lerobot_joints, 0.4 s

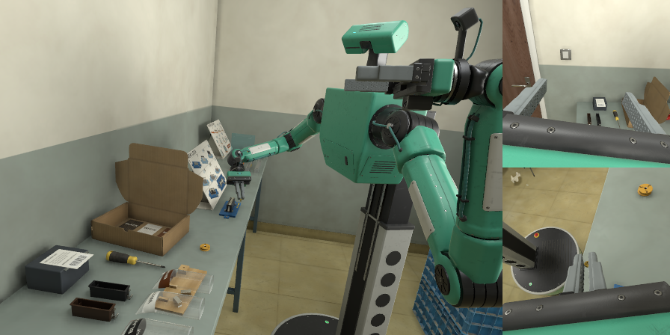R joints 1 61 -23 108 -77 67 -81, 417 -289 121, -5 74 -67, 100 6 0, 8. L joints 11 50 60 127 -87 82 -10, 406 504 642, 93 -36 -7, -37 -92 -13, 110. Torso joints 791. Base. Camera 681 975 623, -22 -94 -27, -97 20 9
{"right_j1.pos": 1.5, "right_j2.pos": 60.8, "right_j3.pos": -23.2, "right_j4.pos": 107.8, "right_j5.pos": -76.7, "right_j6.pos": 66.6, "right_j7.pos": -80.7, "right_grip.pos": 7, "left_j1.pos": 11.4, "left_j2.pos": 50.5, "left_j3.pos": 60.2, "left_j4.pos": 127.2, "left_j5.pos": -87.2, "left_j6.pos": 82.3, "left_j7.pos": -10.4, "left_grip.pos": 100, "t1.pos": 791.0, "forward.pos": 0.0, "left.pos": 0.0, "turn_left.pos": 0.0}

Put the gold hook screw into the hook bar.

{"right_j1.pos": 5.9, "right_j2.pos": 61.8, "right_j3.pos": -22.8, "right_j4.pos": 92.7, "right_j5.pos": -70.4, "right_j6.pos": 79.7, "right_j7.pos": -97.4, "right_grip.pos": 0, "left_j1.pos": 11.4, "left_j2.pos": 50.5, "left_j3.pos": 60.3, "left_j4.pos": 127.2, "left_j5.pos": -87.2, "left_j6.pos": 82.3, "left_j7.pos": -10.4, "left_grip.pos": 100, "t1.pos": 791.0, "forward.pos": 0.0, "left.pos": 0.0, "turn_left.pos": 0.0}
